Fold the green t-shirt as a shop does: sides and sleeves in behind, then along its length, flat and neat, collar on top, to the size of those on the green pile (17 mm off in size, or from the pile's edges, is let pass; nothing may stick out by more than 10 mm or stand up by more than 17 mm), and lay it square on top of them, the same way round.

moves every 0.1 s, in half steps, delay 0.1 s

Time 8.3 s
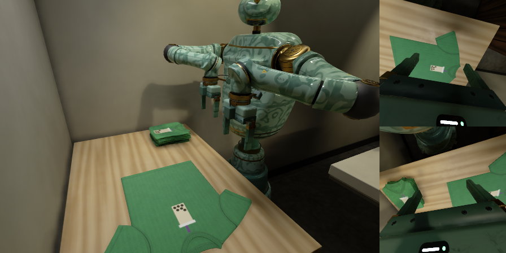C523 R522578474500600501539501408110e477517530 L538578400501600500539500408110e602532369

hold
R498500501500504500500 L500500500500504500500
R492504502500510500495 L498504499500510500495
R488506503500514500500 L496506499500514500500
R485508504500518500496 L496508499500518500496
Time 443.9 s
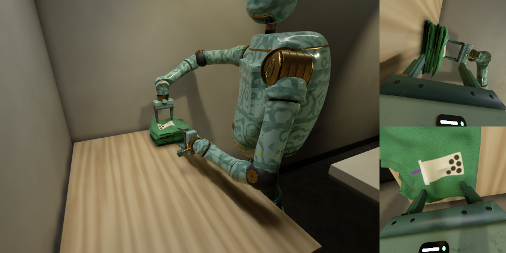C523 R462615535503600501410503457080e517527567 L486615484446513583493401511082e554595378

R500510500
R500510500
R500510500
R502508499
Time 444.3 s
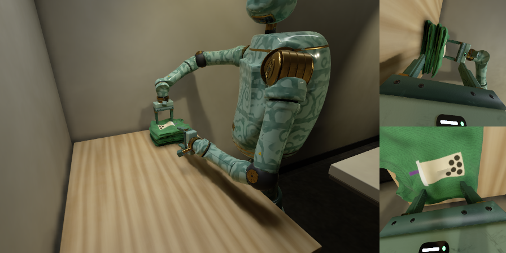C523 R462617535503600501410503457081e517528566 L486615484446513583493401511082e554595378

R502508499
R500506500
R500506500
R500504500
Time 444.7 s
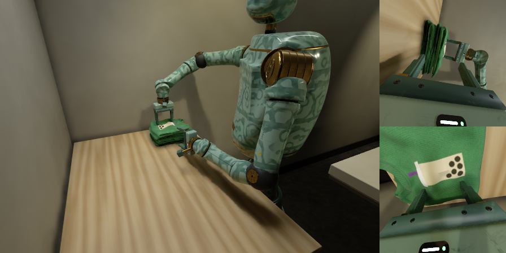C523 R462618535503600501410503457081e517529566 L486615484446513583493401511082e554595378

R500504500
R500506500
hold
R500506500
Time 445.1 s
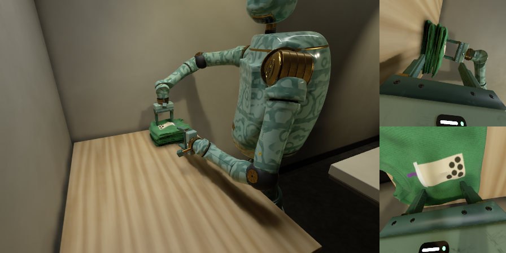C523 R462619535503600501410503457081e517530566 L486615484446513583493401511082e554595378

hold
R502506499
R500500500
hold
hold
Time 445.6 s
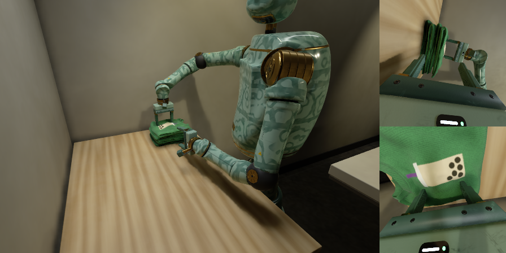C523 R462620535503600501410503457081e517530566 L486615484446513583493401511082e554595378

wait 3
R504502501
R505502503500500500504
R505502503
R505502503500500500504
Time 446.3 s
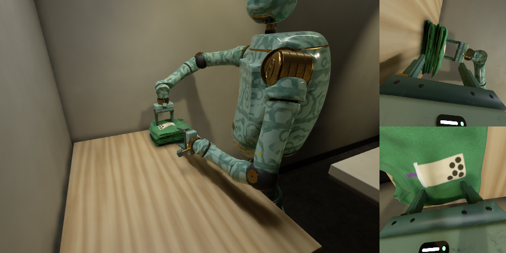C523 R463619535503600501410503457084e517530566 L486615484446513583493401511082e554595378

R507502502
R505502503502500499504
R505502503
R504502501500500500504
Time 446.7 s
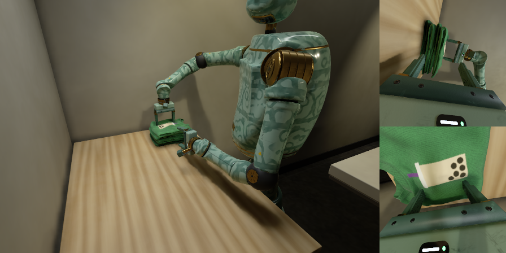C523 R463620536502600501410503457092e517529567 L486615484446513583493401511082e554595378

R504504501
R502504501
R501504502
R501506502
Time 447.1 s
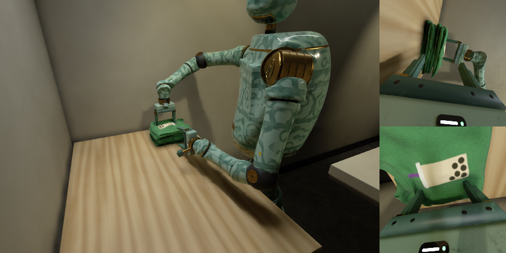C523 R464620536502600501410502457096e518530567 L486615484446513583493401511082e554595378

hold
R502506501
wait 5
R502502501
R502498501
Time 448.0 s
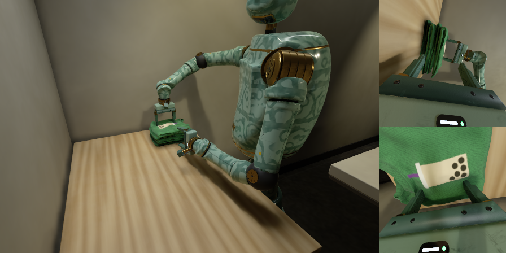C523 R464620536502600501410502457096e518530567 L487615484446513583493401511082e554595378

R502492501
R500484500
R500478500
R502474499
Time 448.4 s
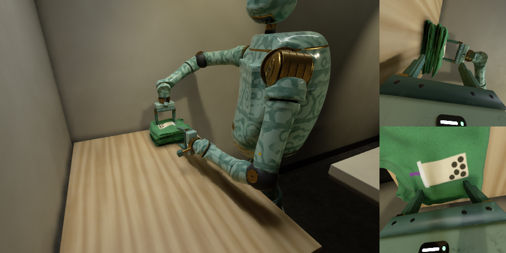C523 R464618536502600501410503457096e518529567 L486615484446513583493401511082e554595378

R501474502
R497474505
R496476507
R496478507
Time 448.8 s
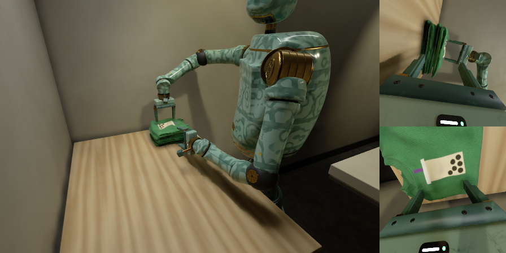C523 R463612537502600501410503457096e519525569 L486615484446513583493401511082e554595378

R493480512501500502500
R489480515
R486484518
R483486521498502501500
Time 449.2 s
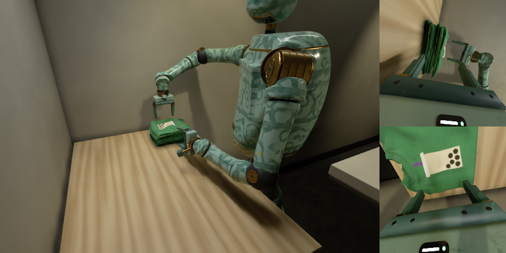C523 R462608539502600501410502457096e519523570 L486615484446513583493401511082e554595378

R481490523
R482492525501500502500
R483496523
R483498523
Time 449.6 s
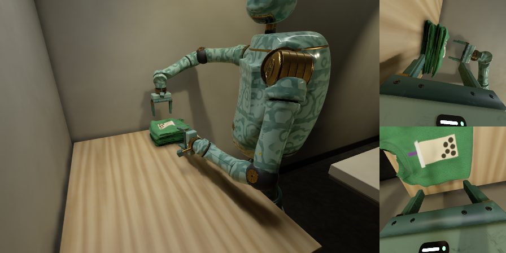C523 R458607544501600501410501457096e519523569 L486615484446513583493401511082e554595378

hold
R497498505
hold
hold
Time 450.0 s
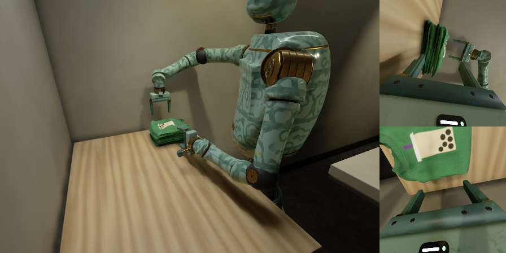C523 R456606546501600501410501457096e519523569 L486615484446513583493401511082e554595378

R499502502 L494498502
R497502505498500501500 L488496501
R497504505 L482494503500502500500
R498506507500498500500 L478494504
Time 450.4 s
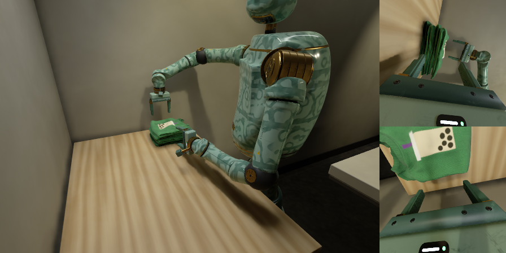C523 R455607547501600500410501457096e518524569 L485615484446513583493401511082e553594378

R498508507 L475492507500504500500
R498510507501498502500 L473492507
R496514507501498502500 L471492508500504500500
R496518507500498500500 L470492512
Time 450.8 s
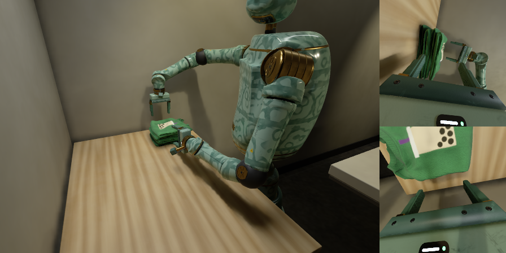C523 R455609548500600500410500456096e518525568 L479613485447513584493401511082e546593379

R496522507500498500500 L469492514500504500500
R497524505498496501500 L471494516
R499526504 L473494517498504501500
R499528502501498502500 L476494519
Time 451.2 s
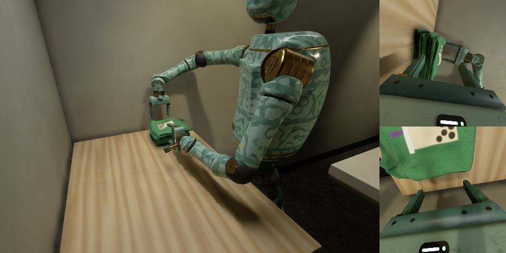C523 R454614550500600499411500454096e518528567 L473612488449513585493401511082e539591381

R499528502501498502500 L478494518500504500500
R498528501 L480496518499504498500
R500526500500498500500 L484498517
R500524500 L488498516500502500500
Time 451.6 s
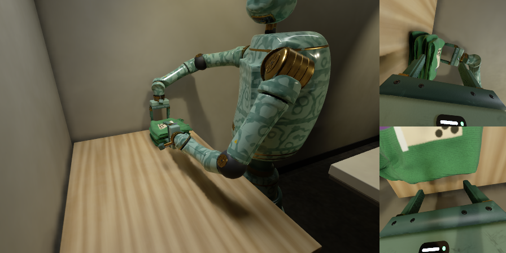C523 R453620550500600499412500453096e517532566 L468611492452514587493401512082e532588384

R502520499500498500500 L491498513500502500500
R502514499 L492500510
R501508498
L501498502
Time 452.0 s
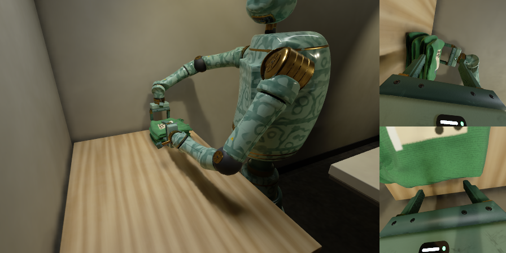C523 R454624550500600499412500452096e516534564 L466611495453514587493401512082e529587387

hold
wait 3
R501498498 L501498502
R503498495
R503498495 L499496504
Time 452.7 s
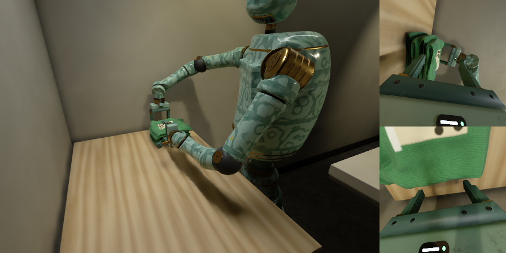C523 R454624550500600500412500452096e516535564 L466611495453514587493401512082e529587387

R504498493 L499496504
R504498493 L499496504
R504496493 L499496504
R504496493 L498496507
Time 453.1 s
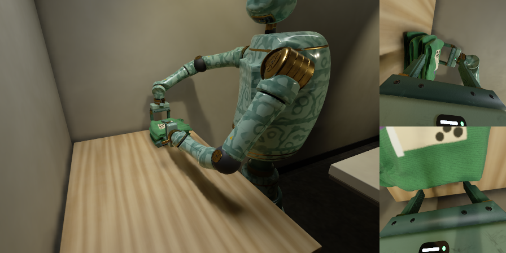C523 R454624549500600500412500452096e516534564 L465611496453514587493401512082e528587388

R504496491 L498496507
R504498493 L498498507
R504496493 L496498507
R506496492 L496498507501502502500
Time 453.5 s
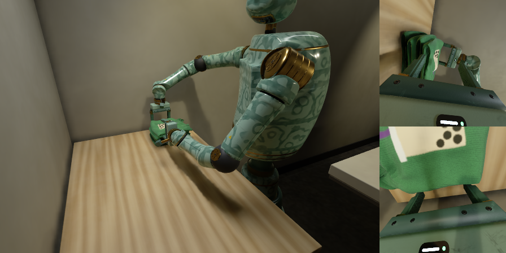C523 R455623547500600500412500452096e517534564 L465610497453514587493401512082e528586389

R505496495 L498498507
R503498495 L497500505
R503498495 L497500505
R503498495
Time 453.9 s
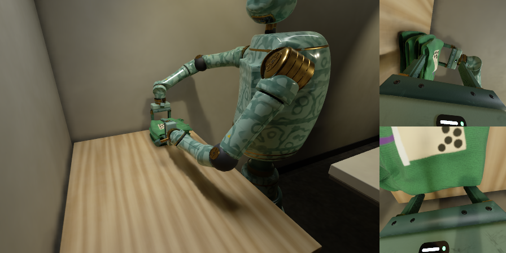C523 R456623546500600500412500452096e517533565 L464610499453513587494401512082e527586391

L501498502
hold
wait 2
L500500500
R501498498502498501500
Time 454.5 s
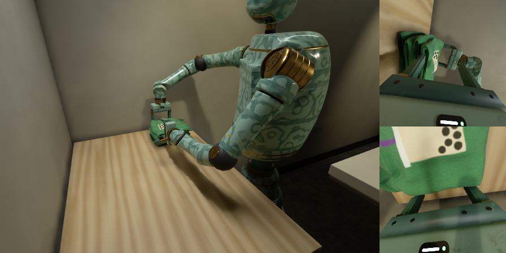C523 R456623545500600500412500452096e517533565 L464610499453513587494401512082e526586391

L499498502
R503498497500498500500 L499498504
R503498495500496500500 L499500504
R503498495500496500500 L499500504499498498500
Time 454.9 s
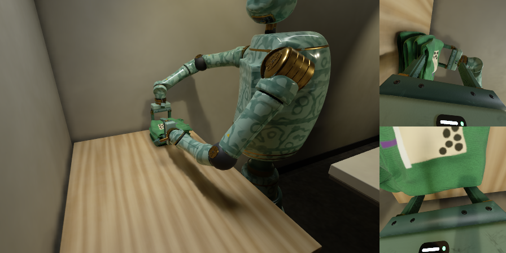C523 R456622545500600500413500451096e517533565 L463610500453514587494401512082e526586392

R503498495 L499498504
R503500495500498500500 L499498504
L499500504
R501500498500498500500 L499498504
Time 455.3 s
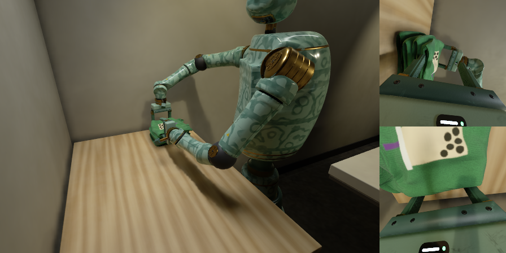C523 R456622544499600500414500449096e517532565 L463610501453514587493401512082e526586393

R501498498500498500500 L499498502
hold
hold
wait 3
R501500502 L503500495
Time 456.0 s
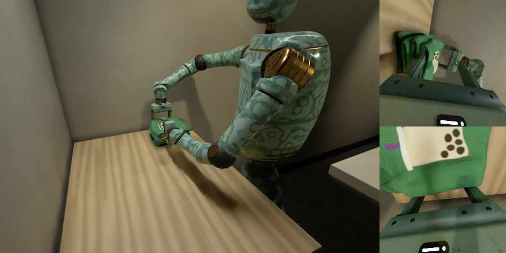C523 R456622544499600500414500448096e517532565 L463610501453514587493401512082e526585394

R500500506 L504500491
R498498509 L507500486
R497498511 L508498483500498500500
R495498512 L511500480
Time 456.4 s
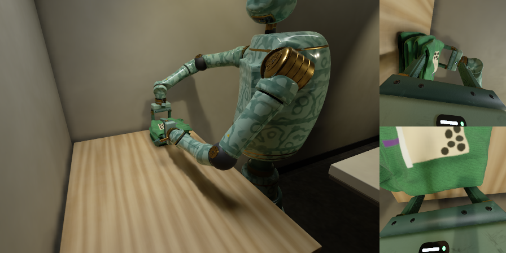C523 R456622545499600500414500448096e517532565 L463610499453514587493401512082e526586392

R495498512499502498500 L513500478
R495496512 L512502476501498502500
R497496511500502500500 L514504474
R497494511 L516504473500498500500
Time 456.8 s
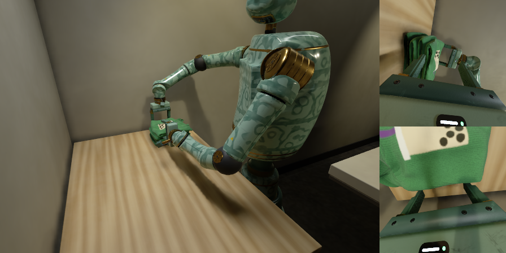C523 R455622547500600500414500449096e517533565 L466611494451514586493401512082e529587387

R496492509 L518502473500498500500
R497488505500502500500 L518504473
R499486504 L518506473500498500500
R499484502500502500500 L518506475
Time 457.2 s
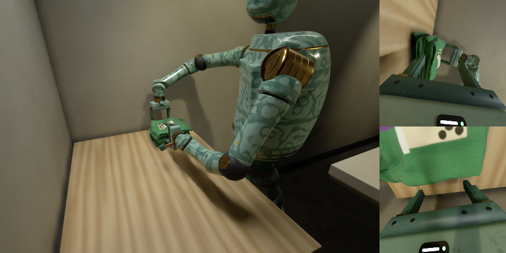C523 R454620549500600500413500450096e517532565 L469611489450514586493401512082e533588382

R501482502 L517506477500498500500
R500478500 L515506478
R500478500500502500500 L515506479501498502500
R502478499 L514506482
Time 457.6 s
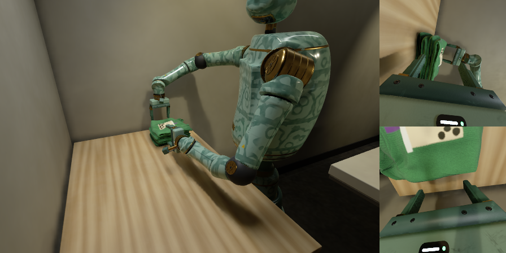C523 R454616549500600500413500451096e517530566 L473613484449514585493401512082e538589378

R502480499 L513506486
R500482500 L512504489
R500486500 L508504492
R502490499 L505502495500498500500
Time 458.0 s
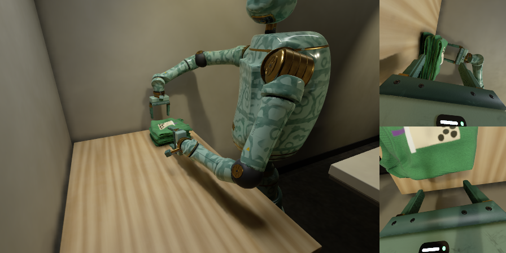C523 R454612549500600500413500451096e518527567 L475614481449514585493401512082e542590376

hold
hold
L500498500
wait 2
R501492498500508500500
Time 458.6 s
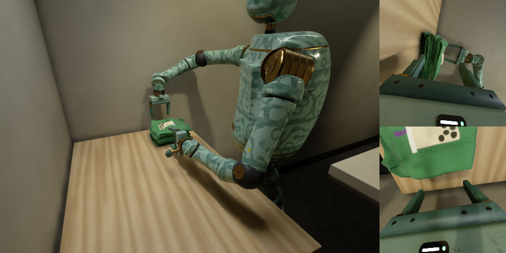C523 R454612549500600500413500451096e518527568 L476614481448514584493401512082e543591376

R501486496500516500500
R501480496500520500500
R501480498499522498503
R501478498499524498500
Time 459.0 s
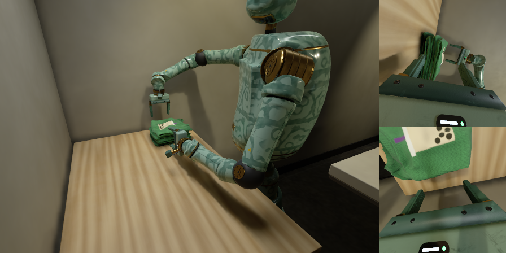C523 R454610549500600500409500459096e518526568 L476614481448514584493401512082e543591376

R501476496500526500500
R502474493500528500500
R502474493500530500500
R500474494500532500500
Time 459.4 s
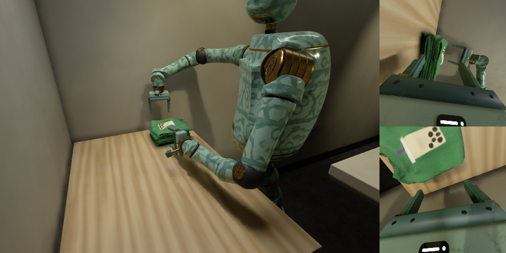C523 R454605548501600500403501477099e518523569 L476614481448514584493401512082e543591376

R500472494500532500503
R502472491500534500500
R502472491500536500500
R502472491500538500500
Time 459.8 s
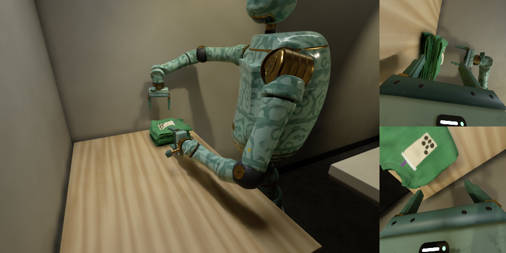C523 R454599546501600500400501504102e519520569 L476614481448514584493401512082e543591376

R502474491500538500500
R504476491500538500500
R501476489500538500503
R501476489500538500500
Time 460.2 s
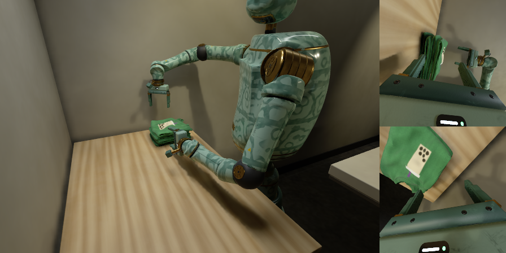C523 R455594545501600500404501528102e519518570 L476614481448514584493401512082e543591376

R501478489498536501503
R503480489498536501500
R504480491500536500500
R502482491500536500500
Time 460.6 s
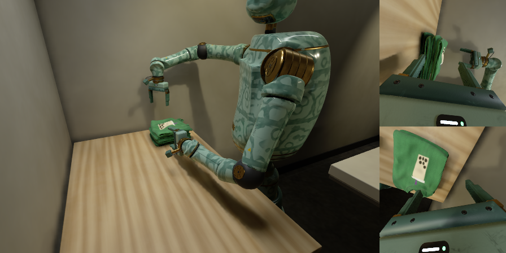C523 R455590543501600500415501553106e520517570 L476614481448514584493401512082e543591376

R501484489500534500500
R501486489500532500500
R501486489500530500500
R504488491500530500500
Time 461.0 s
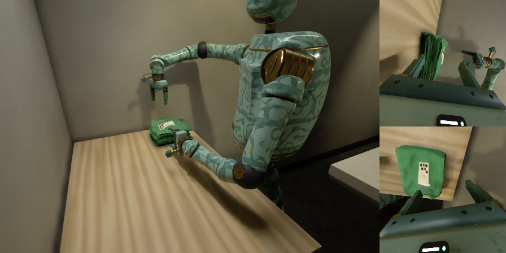C523 R455586541500600500431500572106e520515570 L476614481448514584493401512082e543591376

R504490491500528500503
R502492491500524500500
R500492492500522500500
R502492493500520500500
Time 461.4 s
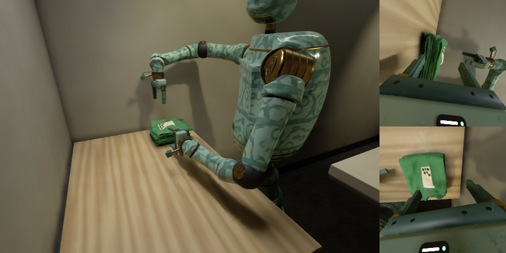C523 R456584539500600500447500585109e520515570 L476614481448514584493401512082e543591376

R502494493500516500500
R501496498500510500500
hold
hold
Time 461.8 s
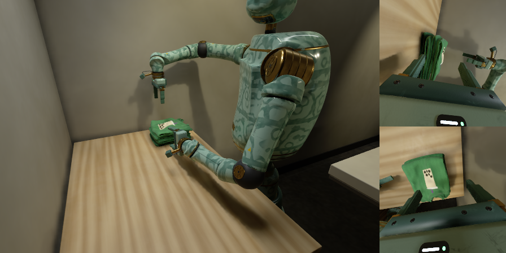C523 R456583538500600500457500590109e519514570 L476614481448514584493401512082e543591376

hold
R505500495500494500500
R508502490500486500495
R509502487500480500500
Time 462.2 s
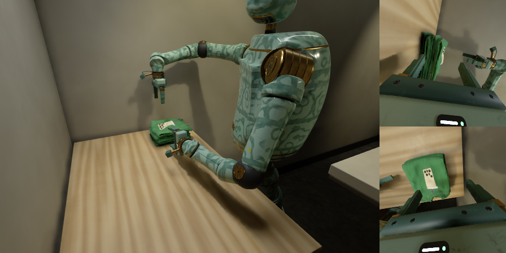C523 R456583537501600500455500589109e519514570 L476614481448514584493401512082e543591376

R511502487500478500495
R513504486500478500500
R513506486499476498496
R513506486499472498500
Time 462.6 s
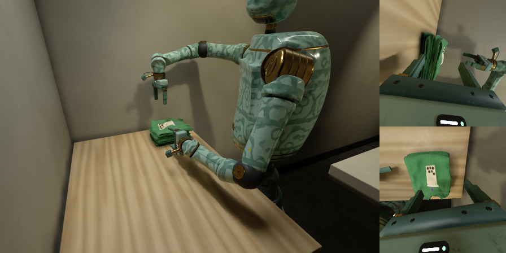C523 R458584534501600500441500581096e520514570 L476614481448514584493401512082e543591376

R512508484500470500495
R512510484500470500500
R514512484499468498495
R514512484499466498500
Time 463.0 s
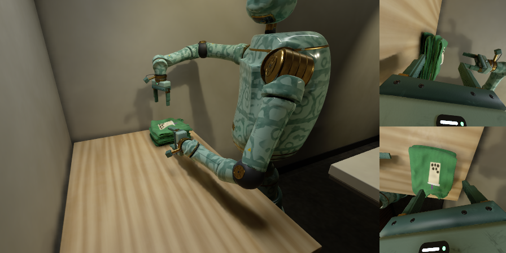C523 R461586531501600500425501566086e520515570 L476614481448514584493401512082e543591376

R512514484500466500495
R511516487498466501500
R513518486498464501494
R512520489499464498500
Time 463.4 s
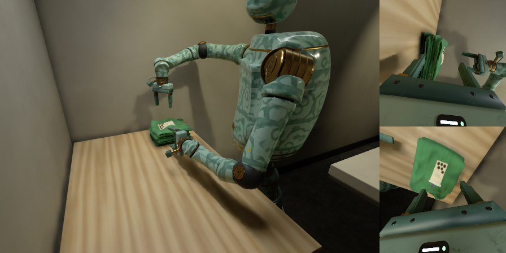C523 R464590528502600500410502543075e519516570 L476614481448514584493401512082e543591376

R512522489499462498495
R510524489500462500500
R510524491500464500494e497502497
R508524492500466500500
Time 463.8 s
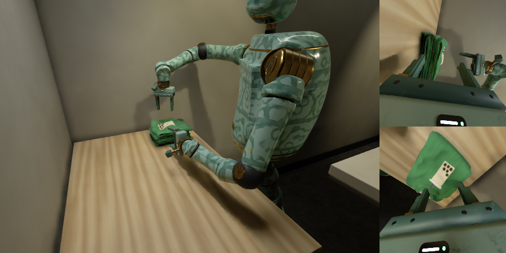C523 R466595526502600500401502517064e519517569 L476614481448514584493401512082e543591375

R507526494500466500496
R505526495500466500500
R505528497499466498495
R505528497499468498500
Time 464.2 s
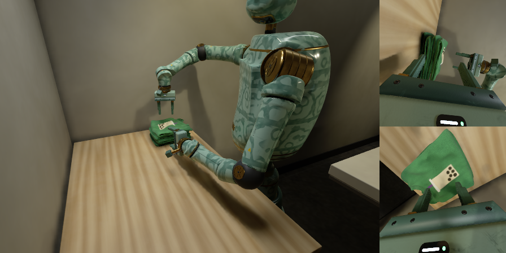C523 R467600525502600501400503495055e518518568 L476614481448514584493401512082e543591375

R503526497500470500496
R504524499500472500500
R504524499500474500497
R502524499500476500500
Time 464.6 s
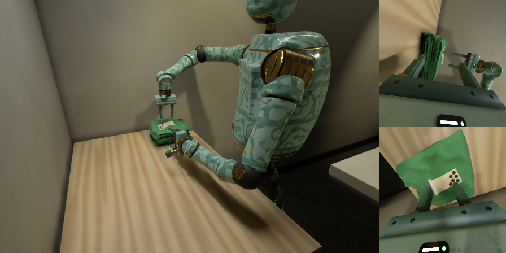C523 R467606525503600501404503474048e517521567 L476614481448514584493401512082e543591375

R502522501500480500500
R502520501500482500500
R502516499500484500500
R500510500500490500500
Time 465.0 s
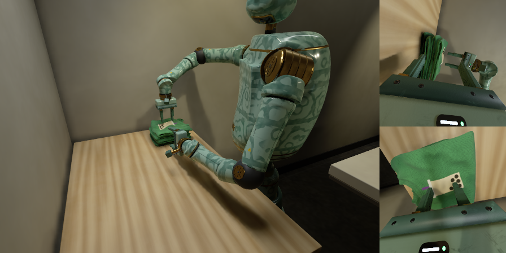C523 R468610525503600501408504460048e516523566 L476614481448514584493401512082e543591375

R500502500500496500497
hold
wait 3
R500502500
R500506500
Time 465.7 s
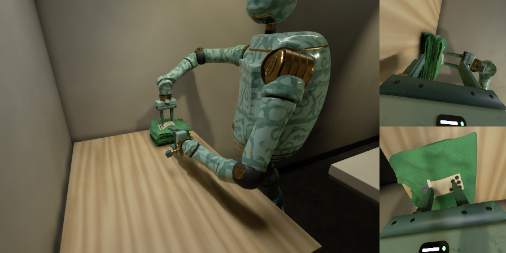C523 R468611525503600501410504457045e516524566 L476614481448514584493401512082e543591375

R502510499
R502512499
R500512500
R500512500
